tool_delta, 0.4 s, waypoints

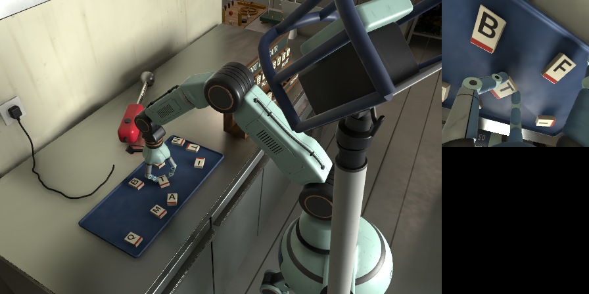R -230 947 924, 0 100 0, 55 -1 83, 92, tips 0 -24 146, 98 57 127, -22 14 146. Base. Camera 971, -1 66 75, 100 1 0

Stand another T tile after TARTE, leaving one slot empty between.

R457582404522507497485t500507498i500500500m506492497
